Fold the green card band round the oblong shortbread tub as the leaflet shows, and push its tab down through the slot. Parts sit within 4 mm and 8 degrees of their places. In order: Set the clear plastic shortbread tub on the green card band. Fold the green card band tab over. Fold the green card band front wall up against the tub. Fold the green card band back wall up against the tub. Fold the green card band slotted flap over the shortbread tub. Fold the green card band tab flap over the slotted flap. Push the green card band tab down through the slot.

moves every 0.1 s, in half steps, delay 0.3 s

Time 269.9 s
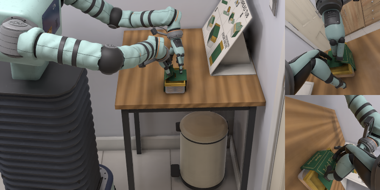C535 R515750642537593498503500600014t514520591i514558591m505537563e464684560 L521752653486599492454501589052t513504605i512416605m505463563e456723715

Ri500500501 Li501502501
hold
R498498499t500500501
R501500498
R501502498 Li500501500
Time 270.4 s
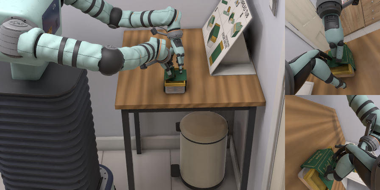C535 R516751642537593499504500600014t514521590i514558591m505537563e464686561 L521752653486599492454501589052t513504605i513417605m505463563e456723715

R498504499
R498504499500502500500
R498502499i499500500
R498500499 Li500502500
R498500499
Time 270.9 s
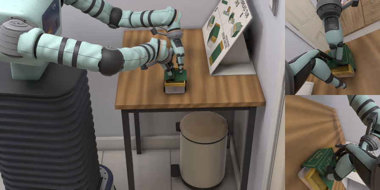C535 R516752641537593499503500600014t514520591i514558592m505537563e463686561 L521752653486599492454501589051t513504605i513417606m505463563e456723715

hold
hold
hold
Rt500500499 L497498500
Ri500501500 L497496500
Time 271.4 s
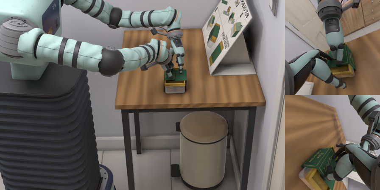C535 R517753642537593498504500600014t514520591i514558591m505537563e463687562 L521752653486599492454501589051t513504605i513417605m505463563e456723715

R497496498 L496496499
L496496499
R494496498e502494501 L494496501
R493496500t500500501 L493496500
hold
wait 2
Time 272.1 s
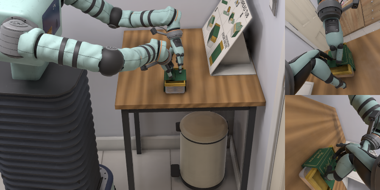C535 R516753641537593498504500600014t514521590i514559591m505537563e464686561 L520751653486599492454500589051t513504605i513418605m505463563e456723715

Li500500501
hold
R494498501
Ri500500501
hold
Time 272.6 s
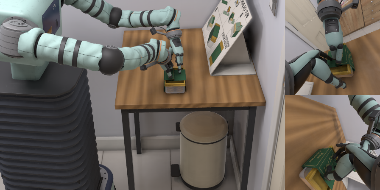C535 R516753641537593498504500600014t514521591i514559591m505537563e464686561 L520751653486599492454500589051t513504605i513417606m505463563e456723715

Ri499499501 Li500499499
hold
hold
L498496499
L501496498
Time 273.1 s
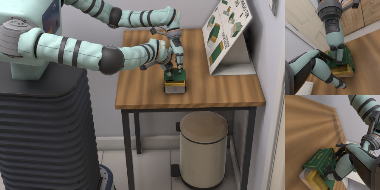C535 R516753642537593498504500600014t514521591i514558592m505537563e464686562 L520751653486599492454500589051t513504605i513418606m505463563e456723715

Ri500500499 L501494498
hold
hold
hold
L498494499e502502491
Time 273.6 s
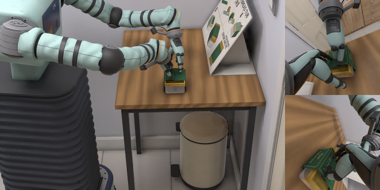C535 R516753642537593498504500600014t514521591i514558592m505537563e464686562 L520751653486599493454500589051t513504605i513417605m505463563e456723715

R496498499 L498490499
R497500498 L498488499
R497500498 L498486499
L498486499
L500488500
R497494498
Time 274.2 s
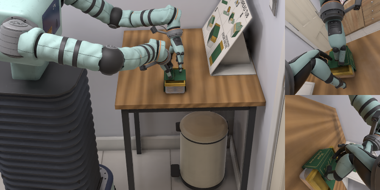C535 R516753642537593498504500600014t514521591i514558591m505537563e464686562 L520750653486599492454500589051t513504605i513417605m505463563e457723715

R496490499
R497490500
L497494498
hold
hold
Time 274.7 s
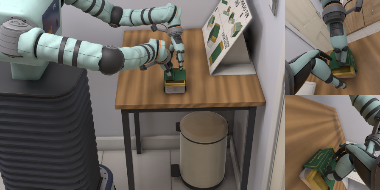C535 R516753642537593498504500600014t514521591i514558591m505537563e464685561 L521748654486599493454500589051t513504605i513417605m505463563e457722715

R497488498t500497500i500503500 L503476500t500503500i500498500
R496478499t499491501i499508500 L505456506500498500500t500507499i500494499
R490466497t499488502i499513503 L502448521497492498500
R482454494t499485508i499515508 L493448537492486497500
R470450480500504500500t499489507 L482454554490478497500
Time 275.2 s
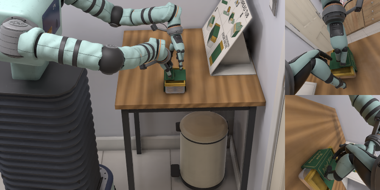C535 R516752642537593498504500600015t514520591i514559591m505537563e464685561 L521746653486599492454500589052t513505605i513416605m505463563e458721715

R458454462500508500500 L474460565487474498500e455508554
R447460444497512500500 L472464569485472497500e446512552
R442464430497514500500 L474468563487474498500e447508548
R441466424499516502500 L482480539493484500500
R441468424498516503500
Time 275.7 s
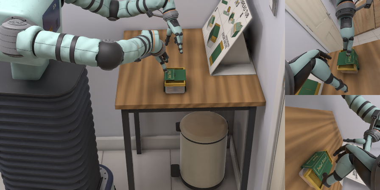C535 R510741638538593497507500600041t513503599i513576599m505537563e463676553 L519734665491598483440508580061t513510603i513411604m505463563e452719727

R443468426496516502500 L498496499
R445470432496516502500 L500496497500500500500
R464482458
R486492485 L497498500
hold
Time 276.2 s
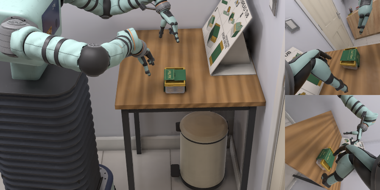C535 R495732618537593490522502598042t513502599i513576599m505537563e455668533 L515730674494597476431513571061t513511603i513411604m505463563e445720734

hold
hold
hold
hold
hold
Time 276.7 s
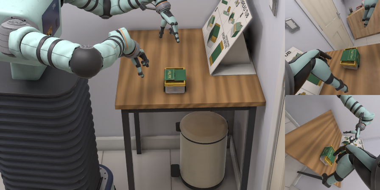C535 R490730613535593487526503597042t513502599i513576599m505537563e451666528 L516730674494597476431514571061t513511603i513411604m505463563e445720734

hold
hold
hold
hold
hold
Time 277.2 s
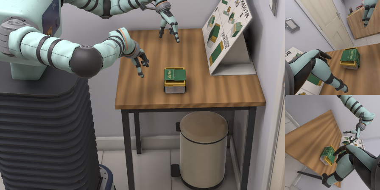C535 R490730613535593487526504597042t513502599i513576599m505537563e451666528 L516730674494597476431514571061t513511603i513411604m505463563e445720734

hold
hold
hold
hold
hold
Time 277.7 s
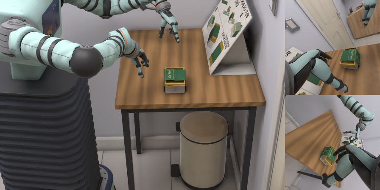C535 R490730613535593487526504597042t513502599i513576599m505537563e451666528 L516730674494597476431514571061t513511603i513411604m505463563e445720734

done
